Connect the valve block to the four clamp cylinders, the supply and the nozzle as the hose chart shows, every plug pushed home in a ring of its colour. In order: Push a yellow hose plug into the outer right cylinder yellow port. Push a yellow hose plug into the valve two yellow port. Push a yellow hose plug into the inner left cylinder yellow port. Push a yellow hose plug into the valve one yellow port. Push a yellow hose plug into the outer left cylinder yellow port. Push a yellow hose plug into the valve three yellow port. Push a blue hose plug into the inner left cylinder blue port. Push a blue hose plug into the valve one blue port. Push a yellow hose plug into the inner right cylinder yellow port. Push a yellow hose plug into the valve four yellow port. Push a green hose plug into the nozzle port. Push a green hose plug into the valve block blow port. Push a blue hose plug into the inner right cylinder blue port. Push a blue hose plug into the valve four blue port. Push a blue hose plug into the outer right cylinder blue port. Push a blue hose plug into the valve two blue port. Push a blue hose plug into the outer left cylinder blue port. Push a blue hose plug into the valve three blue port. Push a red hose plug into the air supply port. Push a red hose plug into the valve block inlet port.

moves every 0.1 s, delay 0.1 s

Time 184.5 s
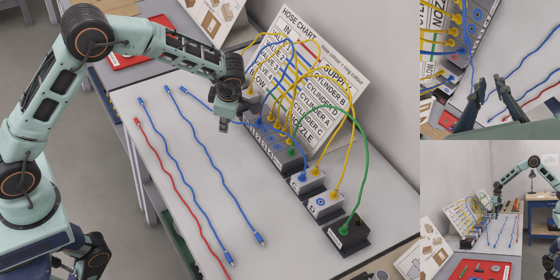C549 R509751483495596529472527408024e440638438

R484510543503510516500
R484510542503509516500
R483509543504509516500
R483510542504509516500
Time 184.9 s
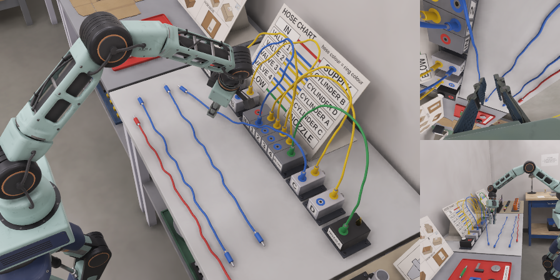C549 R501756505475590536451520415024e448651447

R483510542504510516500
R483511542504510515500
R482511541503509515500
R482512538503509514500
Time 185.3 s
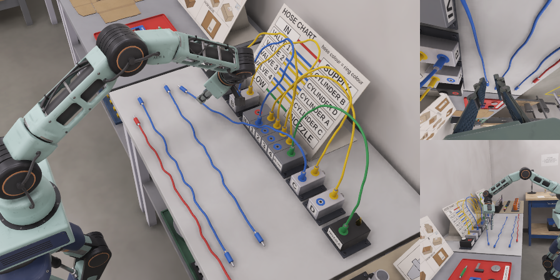C549 R493760523460580544436509424024e454663453

R484515531503508512500
R485516524503507511500e505521509
R489514516503505508500
R493510509502503504500
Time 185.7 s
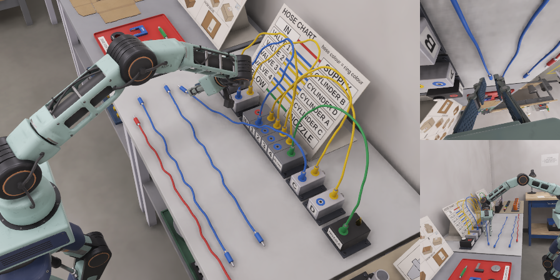C549 R487766533452572550428501431024e456671456

R497505503
hold
R500500500500500500500
hold
hold
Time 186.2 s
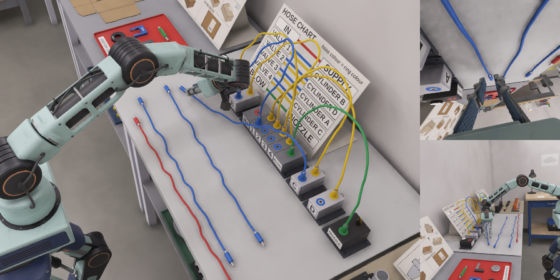C549 R486768535452571552427500432024e457673457

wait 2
R493502508
R486505516
R483507520500501501500
R486508517
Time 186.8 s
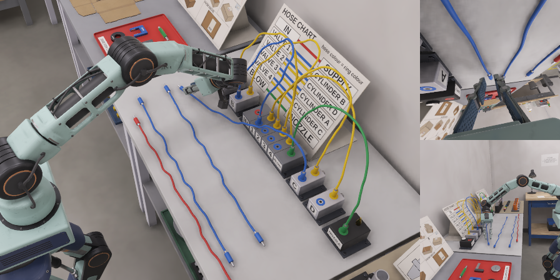C549 R483769538452571552427500432024e456673459

R491510510
R496512504
R499510501
R500507500
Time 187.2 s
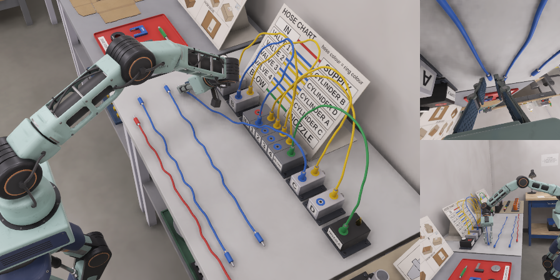C549 R479773543452570552426499432024e454675461

R500503500
hold
R500503500500500500476
hold
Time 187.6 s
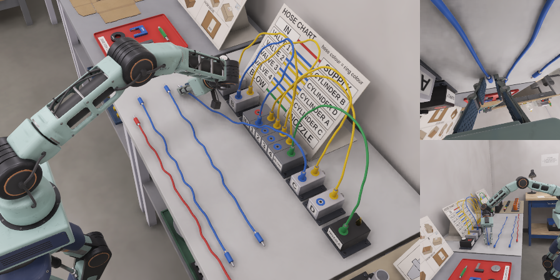C549 R479774543451570552426499432024e455676461

hold
hold
hold
hold
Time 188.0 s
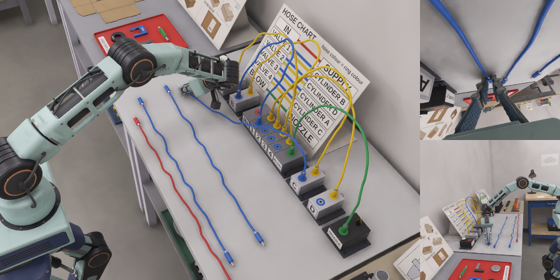C549 R479774543451570552426499432012e455676461

hold
hold
R502488500498497494500
R502473497498494489500
R503460490497492486500
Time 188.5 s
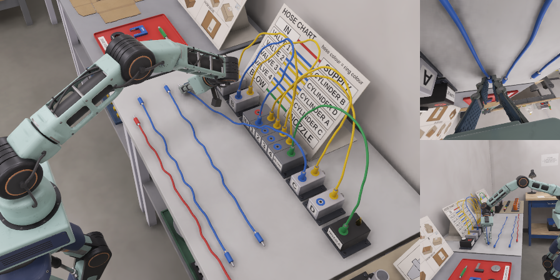C549 R479771543454573550429503430012e454675462

R506459481497491486500
R509457475497490485500
R511457470496490485500
R511457468496491485500
